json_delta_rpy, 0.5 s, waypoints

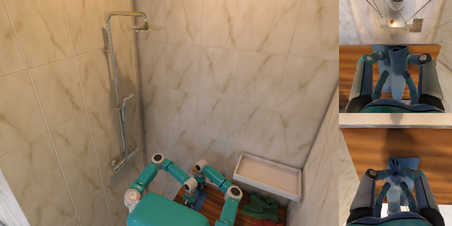R 490 -11 79, 1 2 -100, -70 -71 -2, 31, tips 0 -20 123, 19 0 123, 0 24 123, -26 0 122. L 296 -15 78, 0 0 -100, -70 72 0, 49, tips 0 32 123, 31 0 123, 0 -31 123, -32 0 123. Base. Camera -615 -357 1357, 77 42 -49, 47 -88 0

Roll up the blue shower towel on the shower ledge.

{"right": {"position": {"x": -0.4, "y": 19.3, "z": -7.4}, "rotation": {"roll": -8.1, "pitch": -0.3, "yaw": 0.0}, "thumb": {"thumb_x": 0.0, "thumb_y": 0.2, "thumb_z": 0.0}, "index": {"index_x": -1.2, "index_y": 0.0, "index_z": -0.8}, "middle": {"middle_x": 0.0, "middle_y": -0.1, "middle_z": 0.0}, "ring": {"ring_x": 0.5, "ring_y": 0.0, "ring_z": -0.2}}, "left": {"position": {"x": -1.3, "y": 18.7, "z": -6.4}, "rotation": {"roll": -8.3, "pitch": 0.0, "yaw": 0.1}, "grip": 0.40, "thumb": {"thumb_x": 0.0, "thumb_y": 0.3, "thumb_z": 0.0}, "index": {"index_x": 0.9, "index_y": 0.0, "index_z": 0.7}, "middle": {"middle_x": 0.0, "middle_y": -1.0, "middle_z": 0.1}, "ring": {"ring_x": -0.6, "ring_y": 0.0, "ring_z": 0.0}}}
